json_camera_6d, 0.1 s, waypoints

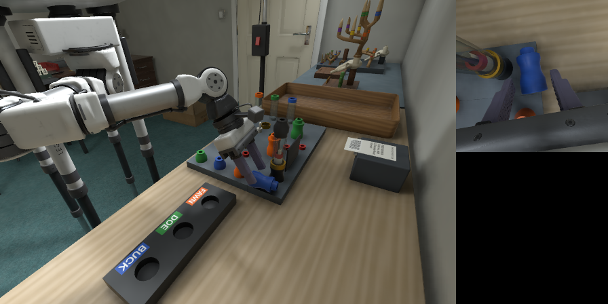R 66 47 518, 48 84 25, -47 49 -73, 51. Camera 387, -4 -84 -54
{"arm": {"position": [0.066, 0.047, 0.518], "rotation": [0.740, -0.233, -0.631, -0.473, 0.487, -0.734], "gripper": 0.051}}

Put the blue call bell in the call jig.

{"arm": {"position": [0.067, 0.058, 0.526], "rotation": [0.737, -0.211, -0.642, -0.492, 0.484, -0.724], "gripper": 0.051}}
